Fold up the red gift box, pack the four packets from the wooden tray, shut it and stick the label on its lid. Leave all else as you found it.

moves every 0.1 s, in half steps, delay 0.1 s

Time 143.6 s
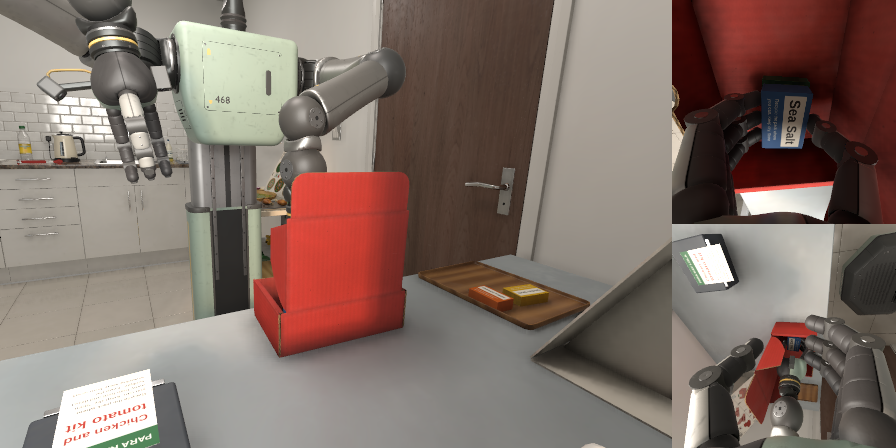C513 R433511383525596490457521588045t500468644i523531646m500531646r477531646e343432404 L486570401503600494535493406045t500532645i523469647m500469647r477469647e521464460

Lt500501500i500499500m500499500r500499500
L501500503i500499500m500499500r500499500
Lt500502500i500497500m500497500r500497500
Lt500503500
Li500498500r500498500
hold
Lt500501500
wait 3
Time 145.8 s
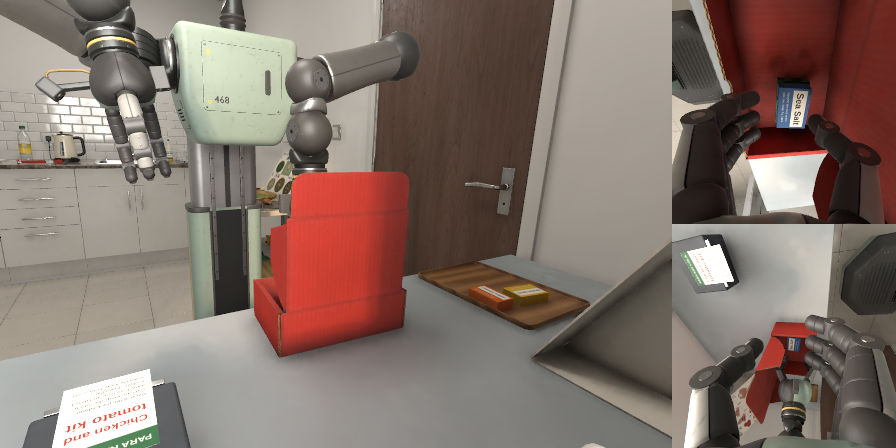C513 R433511383525596490457521588045t500468644i523531646m500531646r477531646e343432404 L490552411503600493534492406052t500536645i523466647m500466647r477466647e536452469

L568476601e580476576
L580482592e578476584
L595486582
L608492569t500501500i500498500m500499500r500498500
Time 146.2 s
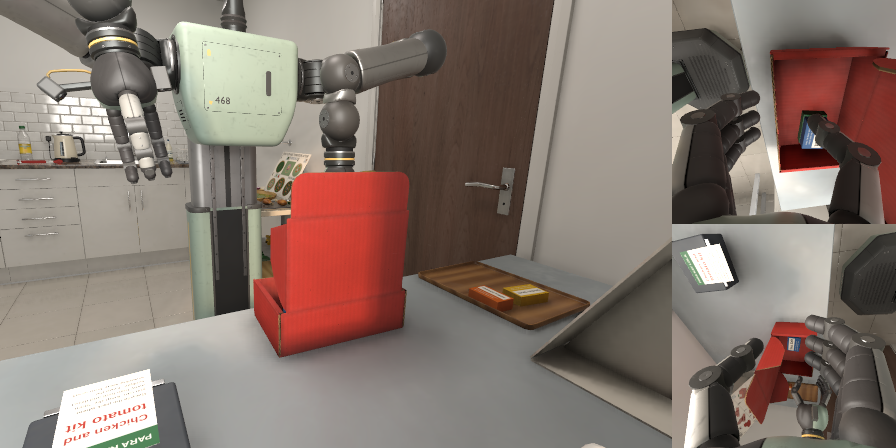C513 R433511383525596490457520588045t500468644i523531646m500531646r477531646e343432404 L506547431503600493534492406052t500536645i523466647m500466647r477466647e553448488

L618500552t500504500i500496500m500496500r500496500
L622504533r500496500
L625510514
L626512500e516502540
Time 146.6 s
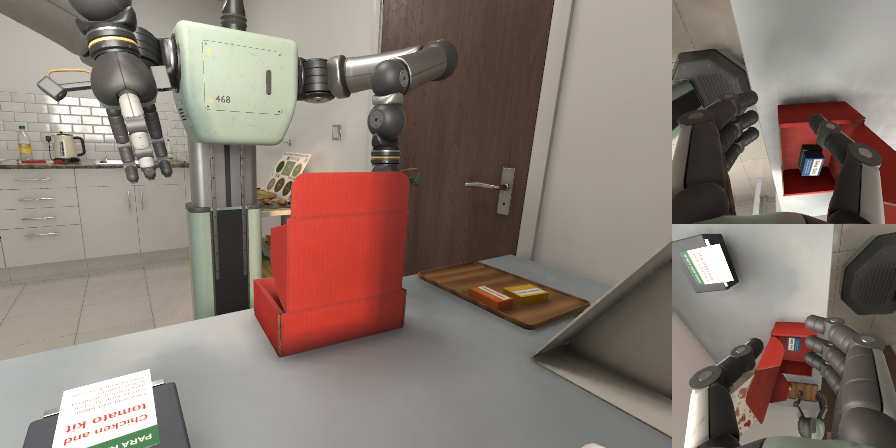C513 R433511383525596490457520588045t500468644i523531646m500531646r477531646e343432404 L532548441503600493534493406058t500538645i523463647m500463647r477463647e564449506

L630514494
L632514490500500500500
L631516492
L631514492
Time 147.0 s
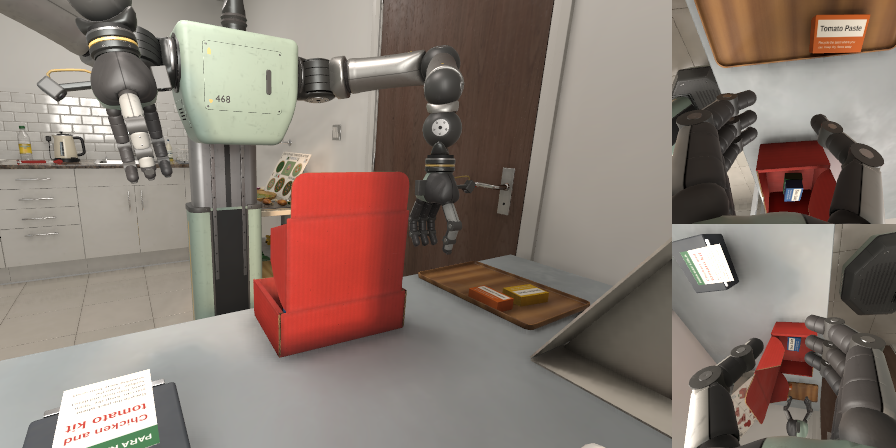C513 R433511383525596490457521588045t500468644i523531646m500531646r477531646e343432404 L560551439502600494534494406059t500539645i523463647m500462647r477462647e565450511

L628514492
L628514493
L626514491
L617512491498498499500e471522431
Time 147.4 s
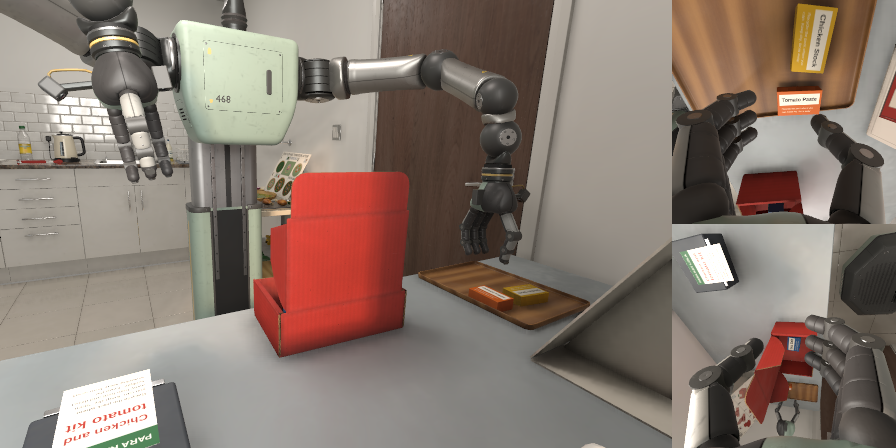C513 R433511383525596490457521588045t500468644i523531646m500531646r477531646e343432404 L589555437502600494534494406059t500539645i523463647m500462647r477462647e563454504

L576506494
L528498496
L502496501499500497500
hold
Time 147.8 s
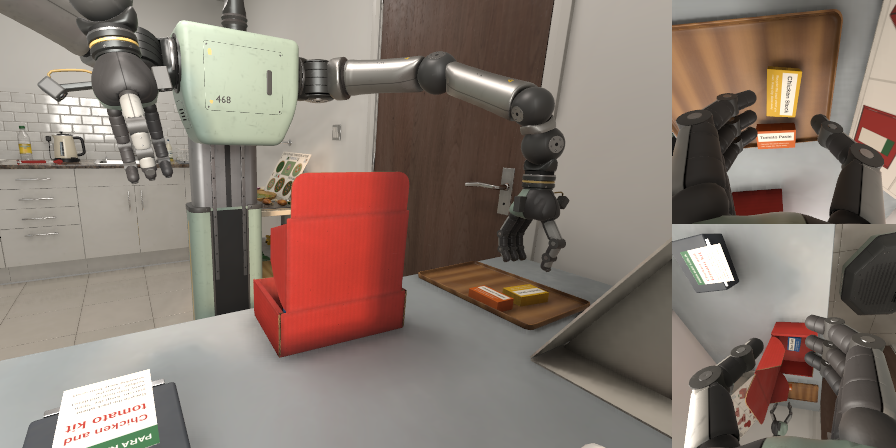C513 R433511383525596490457520588045t500468644i523531646m500531646r477531646e343432404 L602557435501600494535494407059t500539645i523463647m500462647r477462647e560456498

hold
hold
L497500501
L496500500
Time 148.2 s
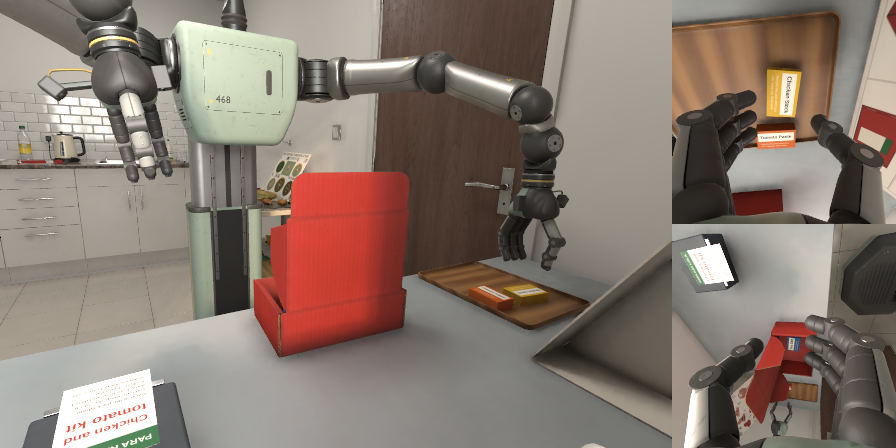C513 R433511383525596490457521588045t500468644i523531646m500531646r477531646e343432404 L602557436502600494535493407059t500539645i523463647m500462647r477462647e560456498

hold
hold
hold
hold
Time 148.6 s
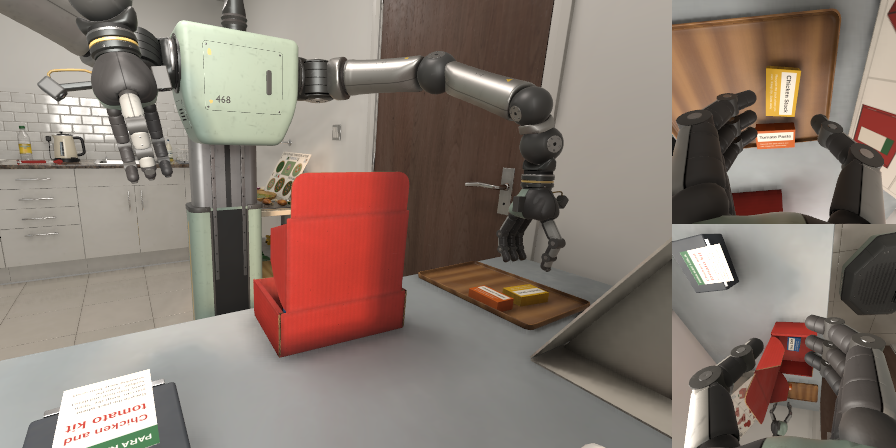C513 R433511383525596490457520588045t500468644i523531646m500531646r477531646e343432404 L602557435502600494535493407059t500539645i523463647m500462647r477462647e560456498

L501526503
L502554504500502500500e487550478
L503564507e485556479
L501556505e485548479
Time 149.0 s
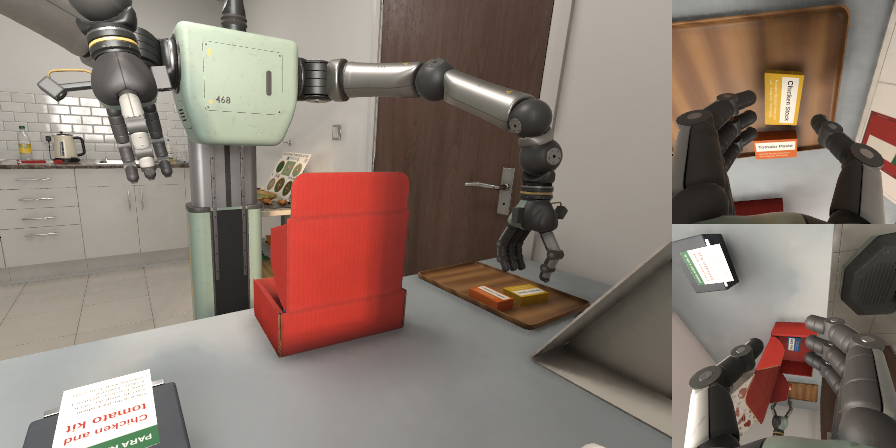C513 R433511383525596490457521588045t500468644i523531646m500531646r477531646e343432404 L603564436502600494534494406059t500539645i523463647m500462647r477462647e559461496

L499546502
L498536503
L498518503
L498502503
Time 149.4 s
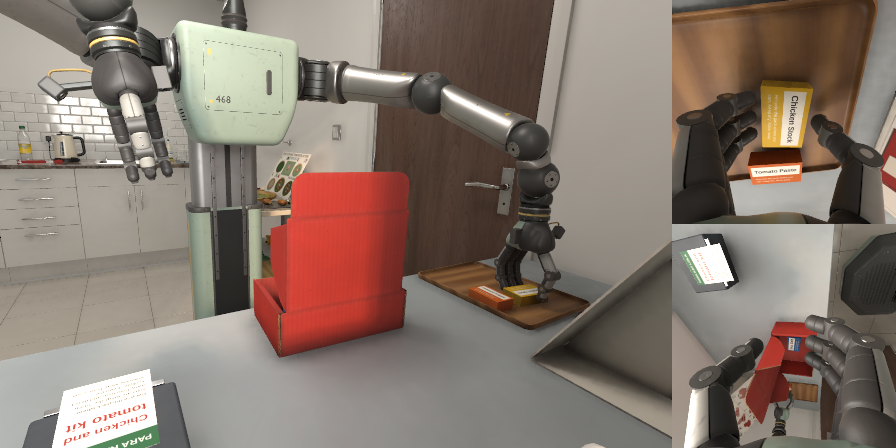C513 R433511383525596490457520588045t500468644i523531646m500531646r477531646e343432404 L603574436502600494534494406059t500539645i523463647m500462647r477462647e557469493

L498498503
Lt500498500i500502500m500502500r500502500
Lt500495500i500505500m500505500r500505500
Lt500491500i500509500m500509500r500509500
Lt500493500i500506500m500506500r500506500
Lt500496499i500502499m500502499r500502499
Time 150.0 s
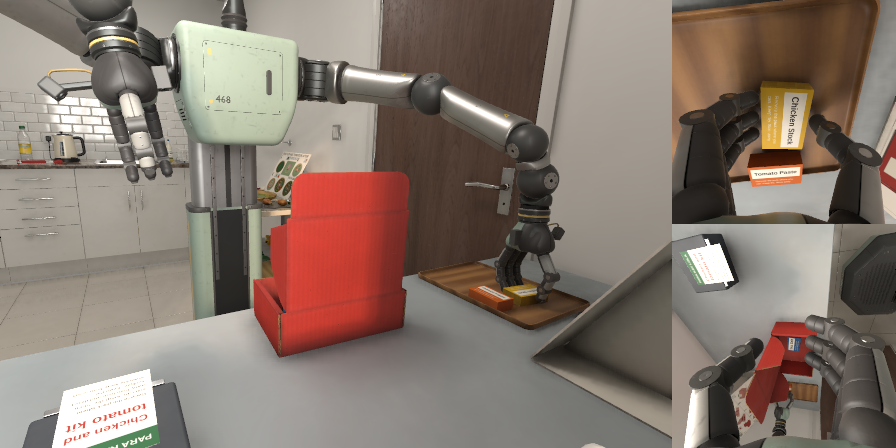C513 R433511383525596490457520588045t500468644i523531646m500531646r477531646e343432404 L603574436502600494534493406049t500535645i523468647m500468647r477468647e556470493

Lt500493498i500503499m500503499r500503499
Lt500489497i500505499m500505499r500505499
Li500506499
Lt500490498i500507499m500506499r500506499
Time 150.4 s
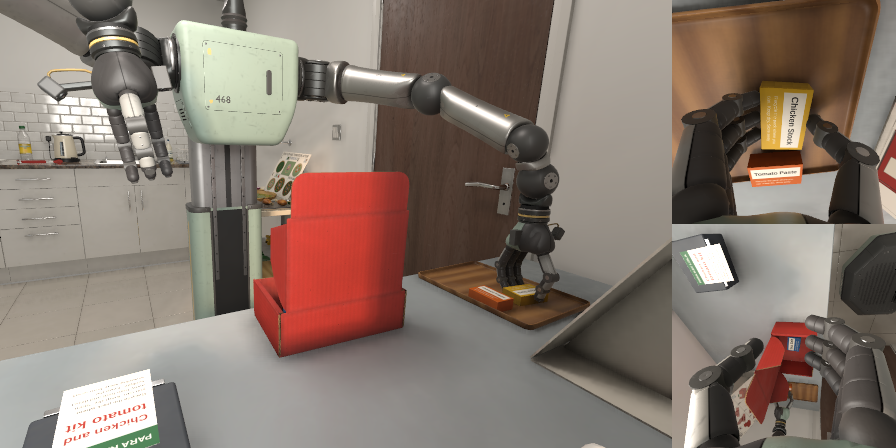C513 R433511383525596490457520588045t500468644i523531646m500531646r477531646e343432404 L603574436502600494534493406046t500532644i523468646m500468646r477469646e556470493

Lt500490498
Lm500506499
hold
L498492503
L496470502
L495446501
